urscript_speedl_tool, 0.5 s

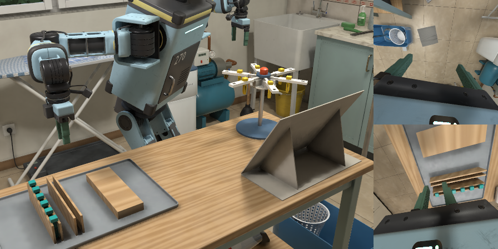R -374 567 1125, 0 100 -1, 55 0 -83, 32. L 277 531 2183, 0 100 0, -41 0 91, 110. Base. Camera 770, 0 42 91, 100 0 0

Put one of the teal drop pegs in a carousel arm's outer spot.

speedl(in_tool([-0.196, -0.038, 0.140, 0.00, 0.00, 0.00]), a=5) # right
rq_move(181) # right
speedl(in_tool([0.000, 0.000, 0.000, 0.00, 0.00, 0.00]), a=5) # left
rq_move(0) # left
set_base([0.000, 0.000, 0.000])
